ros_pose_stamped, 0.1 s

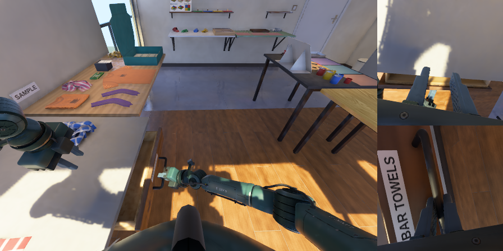R 468 126 699, 35 78 -52, 0 -56 -83, 12. L 371 341 972, 25 -1 -97, 97 0 25, 32. Base. Head 0 41. Camera 114 0 1335, 75 0 -66, 0 -100 0
right_pose: {position: {x: 0.4682, y: 0.1264, z: 0.6995}, orientation: {x: -0.869, y: 0.081, z: -0.156, w: 0.463}}
right_gripper: {position: 0.0119}
left_pose: {position: {x: 0.3711, y: 0.3409, z: 0.9716}, orientation: {x: 0.701, y: 0.702, z: 0.087, w: 0.093}}
left_gripper: {position: 0.0322}
base: {forward: 0.0000, left: 0.0000, turn_left: 0.000}
head: {pan: -0.001, tilt: 0.722}

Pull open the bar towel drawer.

right_pose: {position: {x: 0.4672, y: 0.1024, z: 0.6995}, orientation: {x: -0.869, y: 0.080, z: -0.156, w: 0.462}}
right_gripper: {position: 0.0000}
left_pose: {position: {x: 0.3706, y: 0.3406, z: 0.9718}, orientation: {x: 0.701, y: 0.702, z: 0.088, w: 0.093}}
base: {forward: -0.0001, left: -0.0001, turn_left: 0.000}
head: {pan: -0.001, tilt: 0.723}
